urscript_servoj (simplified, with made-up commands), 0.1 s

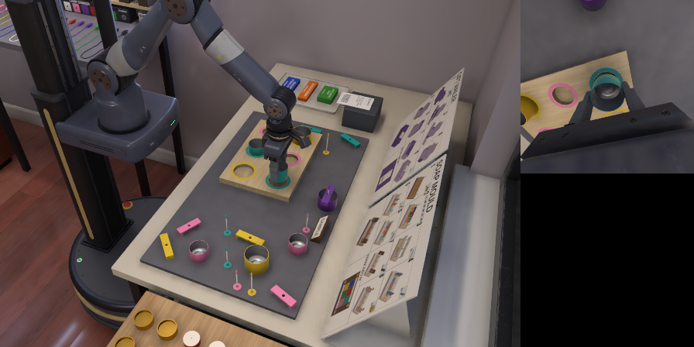R joints 0 52 76 0 51 0, 576 3 80, 1 0 -100, 0 -100 0, 53. Torso joints 510. Base. Camera 915 -949 971, -29 69 -67, 92 38 0
servoj([-0.0031, 0.9030, 1.3338, 0.0023, 0.8953, -0.0017])
rq_move(133)
set_torso([0.510])
set_base([0.000, 0.000, 0.0000])

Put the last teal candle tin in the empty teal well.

servoj([-0.0056, 0.9167, 1.3383, 0.0069, 0.8784, -0.0023])
rq_move(139)
set_base([0.000, 0.000, -0.0002])
